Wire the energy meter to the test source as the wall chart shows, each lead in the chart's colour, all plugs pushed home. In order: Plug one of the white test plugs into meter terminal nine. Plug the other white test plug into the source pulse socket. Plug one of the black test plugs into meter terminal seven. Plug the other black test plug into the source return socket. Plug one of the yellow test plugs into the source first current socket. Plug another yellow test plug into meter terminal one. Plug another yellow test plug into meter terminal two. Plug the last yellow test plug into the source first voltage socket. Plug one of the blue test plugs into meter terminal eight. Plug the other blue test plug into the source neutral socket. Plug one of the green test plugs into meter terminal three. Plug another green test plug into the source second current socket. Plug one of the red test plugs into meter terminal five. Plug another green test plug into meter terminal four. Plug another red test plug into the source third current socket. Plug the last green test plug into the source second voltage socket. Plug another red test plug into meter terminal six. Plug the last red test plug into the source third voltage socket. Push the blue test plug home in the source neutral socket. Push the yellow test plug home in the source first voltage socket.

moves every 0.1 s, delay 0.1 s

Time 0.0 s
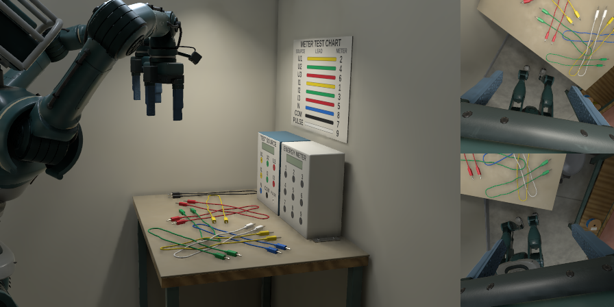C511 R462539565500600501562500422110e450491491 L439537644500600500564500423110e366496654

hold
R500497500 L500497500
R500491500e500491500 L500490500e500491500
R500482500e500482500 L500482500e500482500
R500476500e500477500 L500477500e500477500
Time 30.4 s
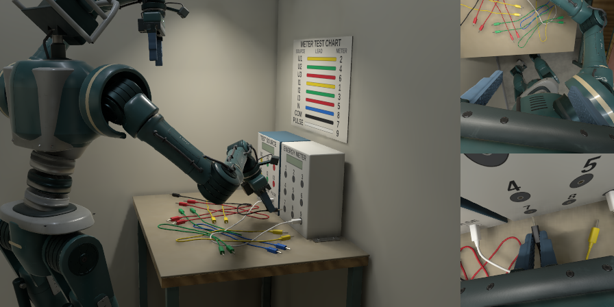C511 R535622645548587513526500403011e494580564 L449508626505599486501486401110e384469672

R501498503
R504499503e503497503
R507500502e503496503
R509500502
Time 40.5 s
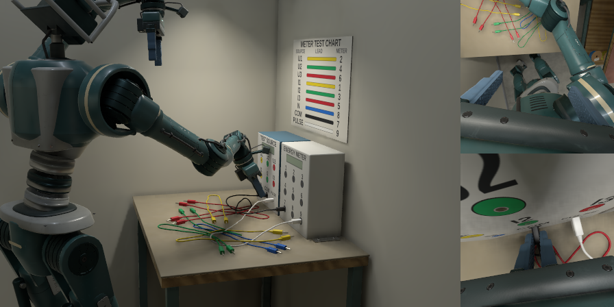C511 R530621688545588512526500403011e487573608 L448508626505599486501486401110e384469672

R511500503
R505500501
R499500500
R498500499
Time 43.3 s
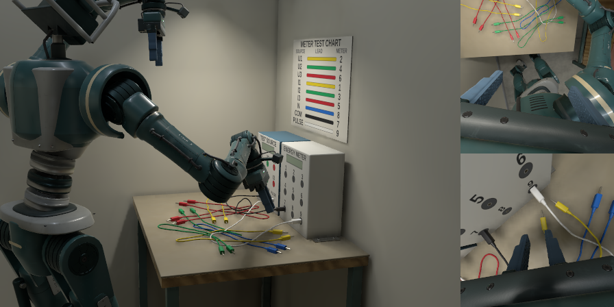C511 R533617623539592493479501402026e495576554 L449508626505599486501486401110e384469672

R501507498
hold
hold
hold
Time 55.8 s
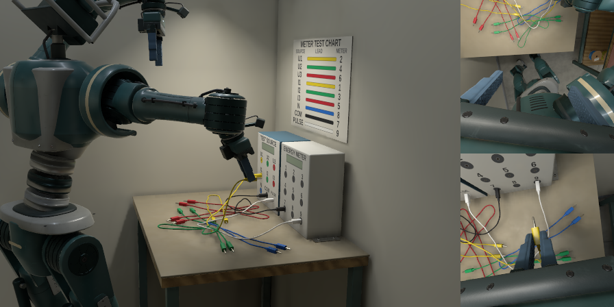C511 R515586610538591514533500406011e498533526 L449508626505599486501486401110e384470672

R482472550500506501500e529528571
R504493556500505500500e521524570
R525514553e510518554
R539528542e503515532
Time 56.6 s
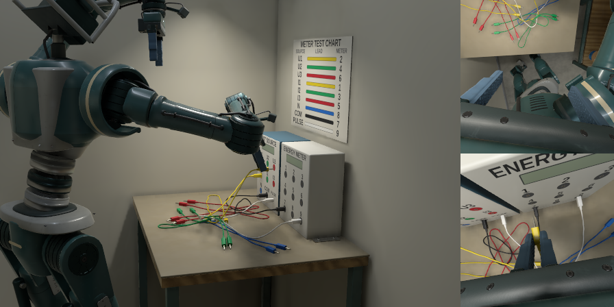C511 R529590644538592510526500403011e510549563 L449508626505599486501486401110e384469672

R516511504e500502503
R508505501
hold
hold
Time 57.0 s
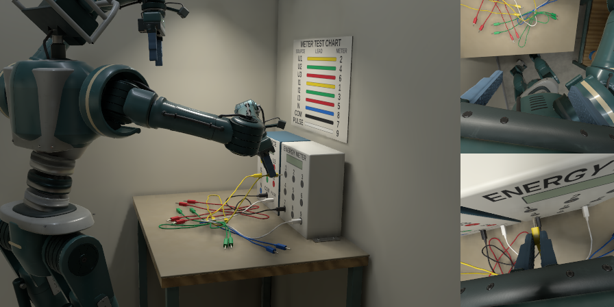C511 R535594645538592511526500403011e510550564 L449508626505599486501486401110e384470672

R500500500
hold
R501500500
R503499501
R505499503500499500500
R507499503
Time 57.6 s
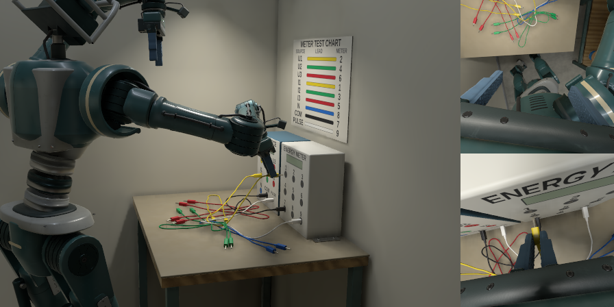C511 R536594645538592511526500403011e510550564 L449508626505599486501486401110e384470672

R508500503
R510500503
R511500503
R514500504
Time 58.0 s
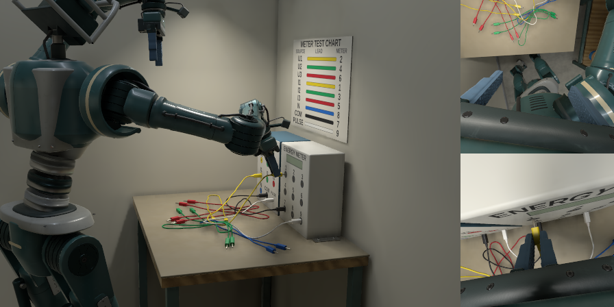C511 R539594646538592511527500404011e510550566 L449508626505599486501486401110e384470672

R515500504
R514500504
R513500503
hold
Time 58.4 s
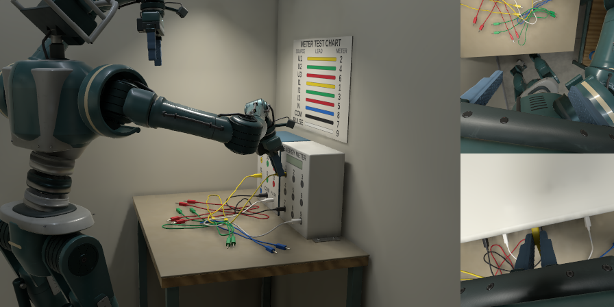C511 R542593647536593510527500404011e510550568 L448508626505599486501486401110e384470672

R510500502
R503500501
R499500499
R498500499501500498500
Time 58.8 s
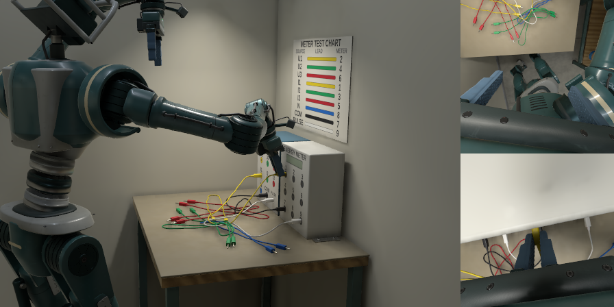C511 R542594647537592510527500404011e510550567 L449508626505599486501486401110e384470672

hold
hold
hold
R498500500500500500515
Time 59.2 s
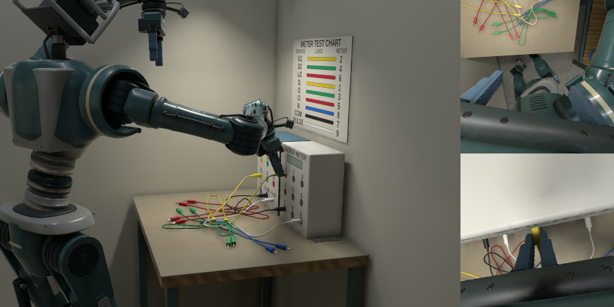C511 R542594647539592511527500404011e510550566 L449508626505599486501486401110e384470672

hold
hold
hold
R499498499
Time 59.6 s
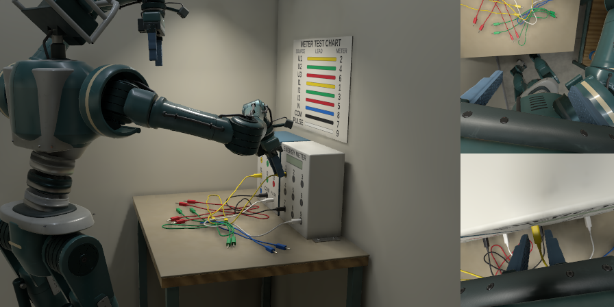C511 R541594647539592511527500404026e510550566 L449508626505599486501486401110e384470672

R494493498
R484486497499502502500
R469479496498505506500
R458478497498513512500
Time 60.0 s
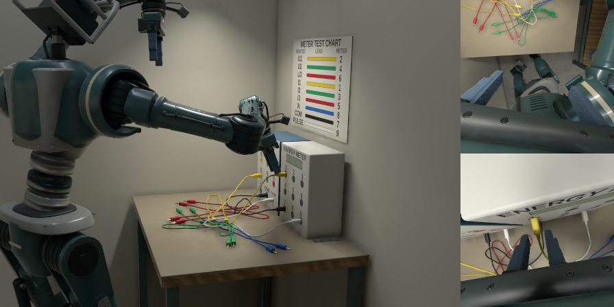C511 R536589646537593510525500403026e510550566 L449508626505599486501486401110e384470672

R453487499498527521500e500500520
R454498502500539526500e500498520
R458509504502546522500e499502512
R461518504501549512500
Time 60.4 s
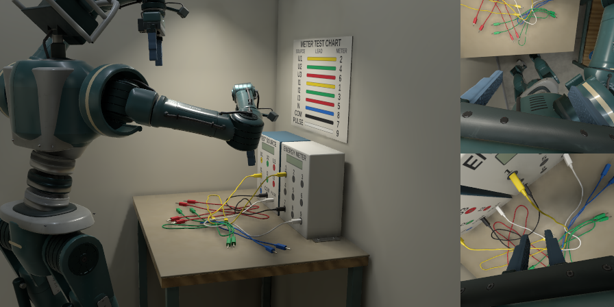C511 R519585646514599500490502401026e510549572 L449508626505599486501486401110e384469672

R464528505497549499500e496513514
R468537506491547490500e494512526
R473547505484539485500e488517541
R479552504481528486500e482523545
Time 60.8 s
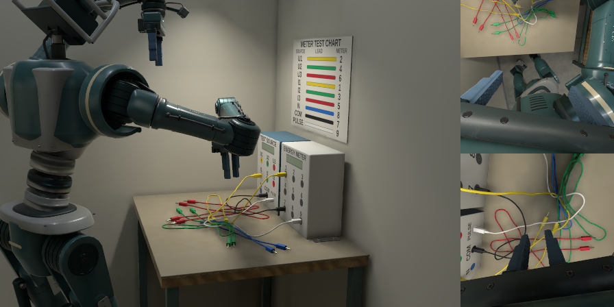C511 R502599648510598486422499437026e508553580 L449508626505599486501486401110e384470672

R487548503485515490500e483521533
R494538501492505494500
R497526500497501497500
R499515500
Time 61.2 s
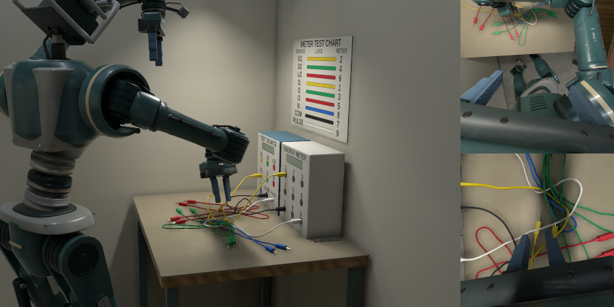C511 R497618649519592465411500454026e502562594 L449508626505599486501486401110e384470672

R500506500500500500500
hold
hold
hold
R505500492500503500500
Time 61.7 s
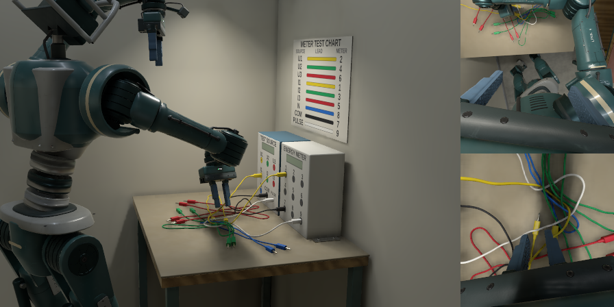C511 R497620649519592465411500454026e501564595 L449508626505599486501486401110e384469672

R509501484499506500500
R509503482499507500500
R507506485499506500500
R505512490500504500500
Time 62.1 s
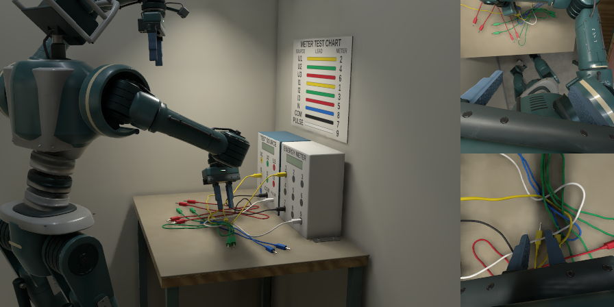C511 R500621644516591463408500460026e502564590 L449508626505599486501486401110e384470672

R503518496
R501519499
R499516501
R497510506
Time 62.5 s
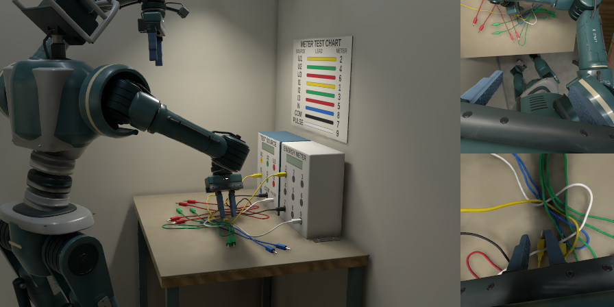C511 R501627642515591462407500463026e501566588 L449508626505599486501486401110e384470672

R496505510
R496502510
R497502508e498498509
R498503505
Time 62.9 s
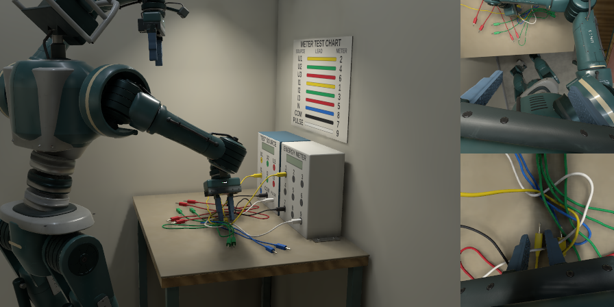C511 R500630645515591462407500463026e500568591 L449508626505599486501486401110e384469672

R499503503
hold
hold
R500501501500500500474
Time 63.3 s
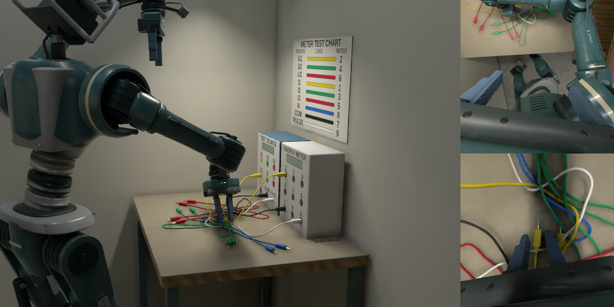C511 R500631646515591462407500463026e499567593 L449508626505599486501486401110e384469672

hold
hold
hold
hold
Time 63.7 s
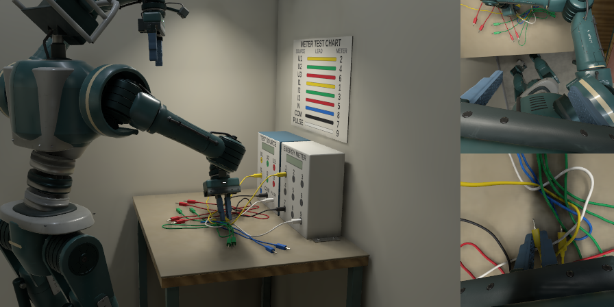C511 R500631646515591462407500463011e499567593 L449508626505599486501486401110e384469672

hold
R499494499
R499484499501500501500
R502468499507500503500
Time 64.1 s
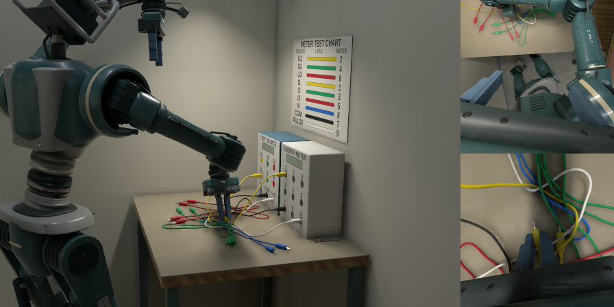C511 R499629646515591462407500463011e499567593 L449508626505599486501486401110e384469672

R504455496513500505500
R508444492522496509500
R511440489526489513500e519472438
R517441484518474511500
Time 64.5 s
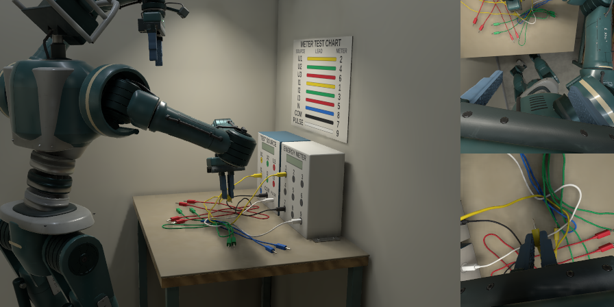C511 R501612645509598481408500461011e505561580 L449508626505599486501486401110e384469672

R522447482507460505500
R525460482502452501500
R526473483500450500500
R528484483498450495500
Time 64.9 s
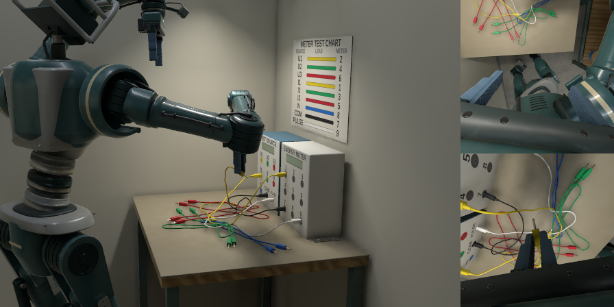C511 R511589636502600500448501415011e510549563 L449508626505599486501486401110e384470672

R532491484498452489500
R537500486499456480500
R542507489501464474500
R541515494502478478500
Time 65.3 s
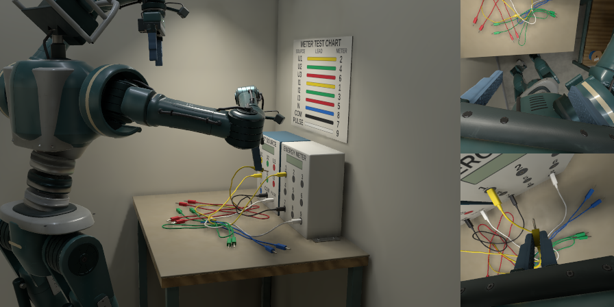C511 R526586630522597504513501401011e509544555 L449508626505599486501486401110e384470672

R536518499502491486500
R525516502501498493500e499501497
R515510503e500500500
R507505502
